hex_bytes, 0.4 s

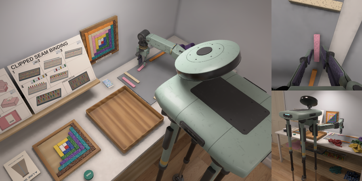R 75 1143 1331, 0 100 0, -81 0 58, 29. Base. Camera 1203, 2 74 67, 100 -2 0

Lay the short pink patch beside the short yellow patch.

7EE7FE930800800800C2A800800800
